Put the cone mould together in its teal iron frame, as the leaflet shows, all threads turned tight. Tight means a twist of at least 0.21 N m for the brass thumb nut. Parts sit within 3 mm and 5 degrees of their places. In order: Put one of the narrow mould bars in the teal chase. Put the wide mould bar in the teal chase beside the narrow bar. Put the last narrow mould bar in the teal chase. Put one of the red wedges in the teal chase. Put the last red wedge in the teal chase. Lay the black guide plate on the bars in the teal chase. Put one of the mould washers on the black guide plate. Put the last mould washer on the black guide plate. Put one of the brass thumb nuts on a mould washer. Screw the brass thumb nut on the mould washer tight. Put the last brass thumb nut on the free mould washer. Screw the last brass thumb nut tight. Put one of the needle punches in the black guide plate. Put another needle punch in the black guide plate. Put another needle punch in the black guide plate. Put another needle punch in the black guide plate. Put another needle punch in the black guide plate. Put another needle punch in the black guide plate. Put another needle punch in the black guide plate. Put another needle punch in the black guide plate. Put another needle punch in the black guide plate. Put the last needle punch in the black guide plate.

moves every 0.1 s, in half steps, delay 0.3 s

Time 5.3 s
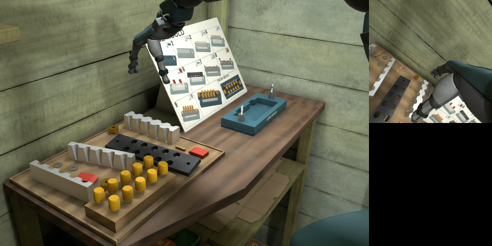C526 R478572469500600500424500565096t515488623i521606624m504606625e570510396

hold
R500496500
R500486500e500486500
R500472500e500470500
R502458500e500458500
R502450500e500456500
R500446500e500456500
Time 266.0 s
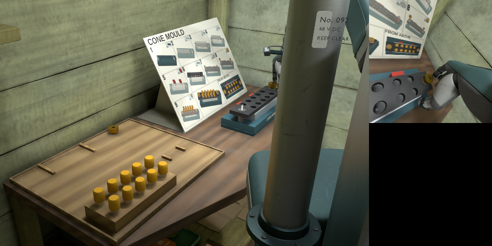C526 R579606540500600500503500600037t516514624i514589625m507543574e579506437

R513500489i500504500
Ri500505500
R500500500
hold
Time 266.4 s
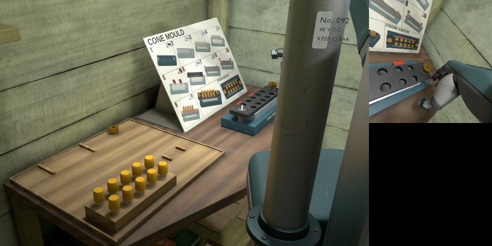C526 R583606533500600500506500600030t515514624i515575625m507543574e581501434

hold
R473500492500496500500
R445500489500492500500
R436498501500490500500
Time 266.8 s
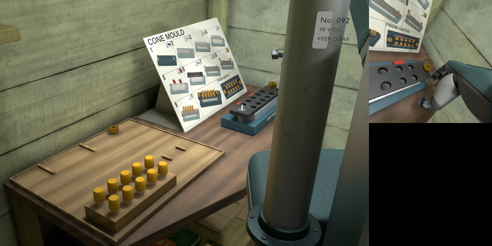C526 R583606533500600500505500600032t515514624i515579625m507543574e581500434

R442500521500490500500
R463500543
R486500552
R509500541500502500500
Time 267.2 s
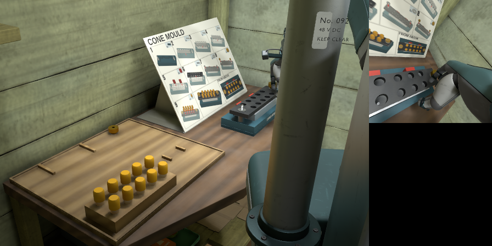C526 R573606533500600500500500600032t515514624i515579625m507543574e577500433

R523500524500504500500
R529498509502506500500
R533500498
R538500488500506500500
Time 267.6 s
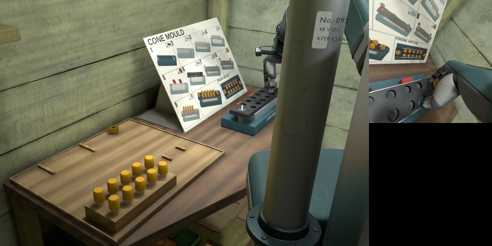C526 R571606542500600499499501600032t515514624i515579625m507543574e576506438

R540500481i498494500
R535500467500506500500i498488500
R521500456i499484500
R495500453500500500500i501484500
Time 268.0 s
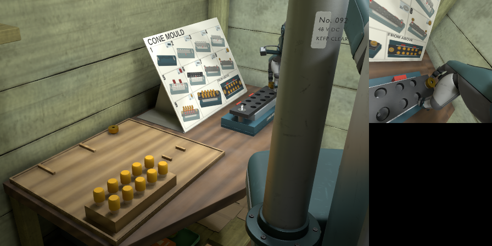C526 R576606542500600500502500600038t515514624i516590625m507543574e578507438

R472500462498496500500i501493500
R454502487498492500500i501502500
R447502516500490500500i501505500
R462500548
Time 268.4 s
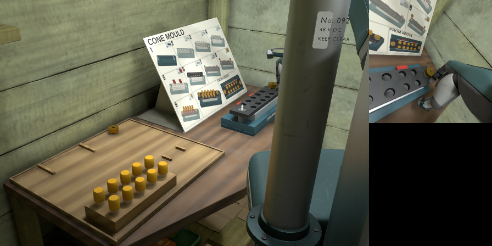C526 R579606534500600500503500600030t516514624i514575625m507543574e579502434

R484500566i500502500
R509500558500502500500
R522500536500504500500
R522500503
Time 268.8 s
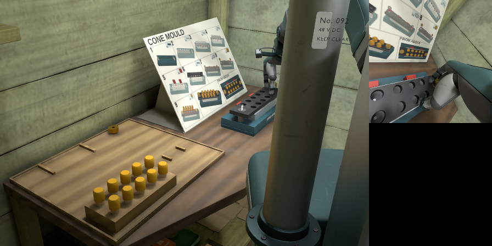C526 R570606539500600500498500600032t515514624i515579625m507543574e576503436

R517500481
R517500479500502500500
R522500487500504500500
R528500486500506500500i499494500
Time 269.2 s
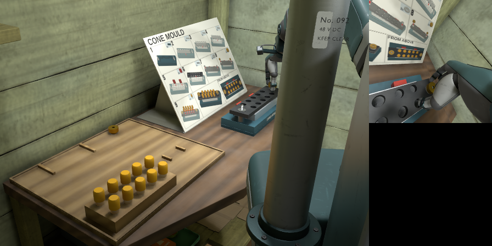C526 R573606544500600499500501600032t515514624i515580625m507543574e577510440

R531500483i499491500
R531500474500504500500i499487500
R524500467500504500500i501485500
R520500460500504500500i501488499
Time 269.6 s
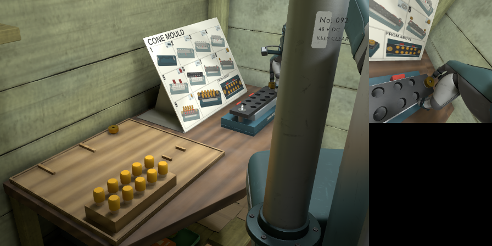C526 R577606542500600500502500600037t515514624i515589625m507543574e578507438

R519500461500504500500i501498500
R514500475i500504500
Ri500505501
R500500500498500500500i500504500
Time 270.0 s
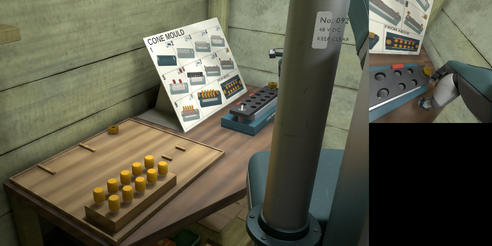C526 R582606535500600500505500600030t515514624i515574625m507543574e580503435

hold
hold
hold
hold
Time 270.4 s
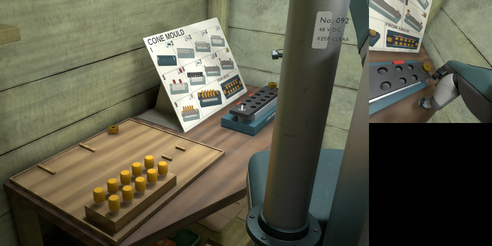C526 R583606533500600500506500600032t515514624i515579625m507543574e581500433

R471500491500496500500
R445500489500490500500
R434498503500488500500
R440500527500490500500
R463500553
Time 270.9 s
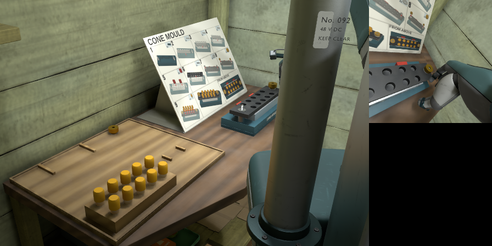C526 R580606532500600500504500600032t515514624i515579625m507543574e580500433

R485500564
R509500556500502500500
R522500536500504500500
R523500506502504500500
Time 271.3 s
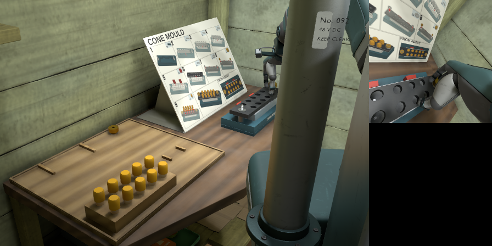C526 R570606539500600499498501600032t515514624i515579625m507543574e576504436

R517500481
R515498479502502500500
R522498487500504500500
R529500489i499494500
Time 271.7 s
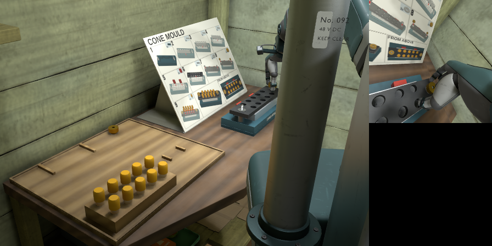C526 R573606544500600499500501600033t515514624i515580625m507543574e577510440

R533500483500504500500i499491500
R531500474500506500500i499487500
R524500467i500485500
R520500460498504500500i501485500
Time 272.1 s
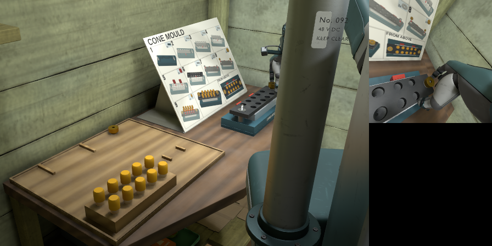C526 R577606542500600500502500600037t515514624i515589625m507543574e578507438

R519500461i500497500
R514500475500502500500i500504500
Ri500506500
R500500498
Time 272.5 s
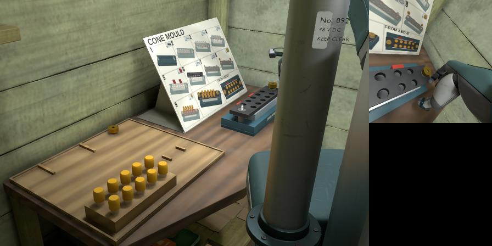C526 R582606535500600500505500600030t516514624i515573625m507543574e580503435

hold
hold
Rt500497501i501504501m499500504
Rt500489502i502513502m499503521
Rt500481500i504520500m498525542
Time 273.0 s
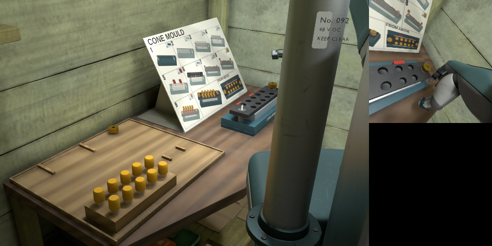C526 R583606533500600500506500600032t515514624i515579625m507543574e581500433

Rt500479498i505518499m498549544
Rt500484497i504514497m499557528
Rm500534510
Rt500497499m500520500
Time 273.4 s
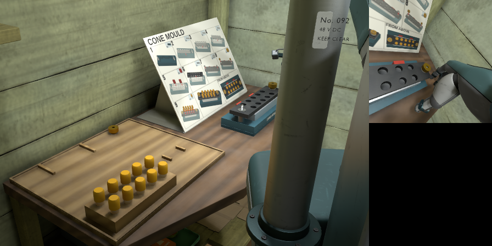C526 R583606533500600500506500600060t515500626i518596626m504555608e581500433

Rm500508499
hold
R500494500t500515502i500485502m500489500
R500480500t500517501i500483501
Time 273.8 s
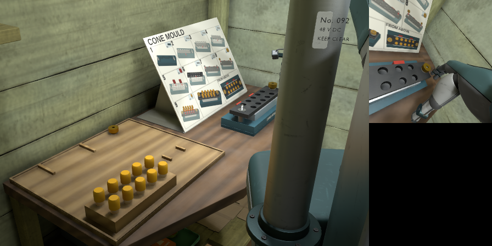C526 R583606533500600500506500600096t515488623i521606624m504603626e581500433

R497470503500496498500m500488500
R494472509499490494500t500510500i500490500m500489500
R490482516500484490500t500513500i500487500m500488500
R488492518501480486500t500514500i500487500m500488500
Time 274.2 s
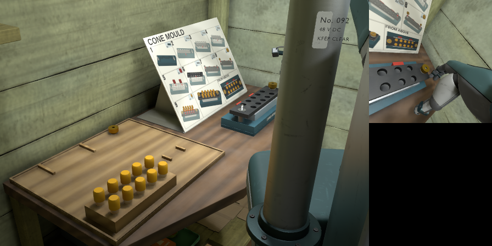C526 R583603533501600500505500600076t515502625i521591625m504595626e581500433

R487498520504478484500i500494500m500488500
R485500519504476484500t500503500i500496500m500495500
R485500519504476484500t500502500m500495500
R485500519504478484500t500502500i500496500m500499500
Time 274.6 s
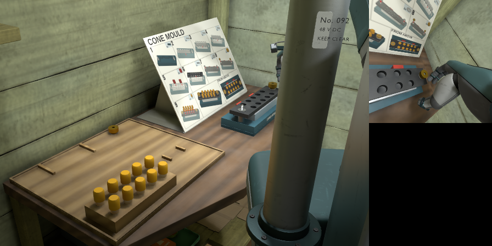C526 R581600536509600501493499600048t515516624i521577625m504581626e580499433

R485500519504478484500t500501500i500499500m500498500
R485500519504478484500
R485500519504478484500
R486502517504478484500
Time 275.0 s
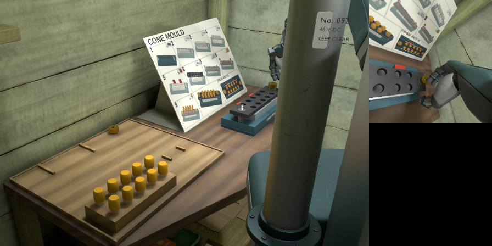C526 R579600541519598506476498597040t515519624i521574625m504576626e578502435

R486502517504478484500
R488506518504480484500
R490514516503484488500
R494522509502490492500
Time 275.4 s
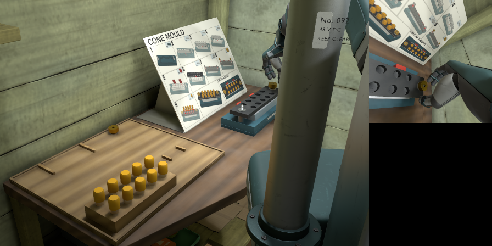C526 R576600545529595513461500592040t515519624i521574625m504575626e577504436

R497524503
R498524500
R500518500
R500510500
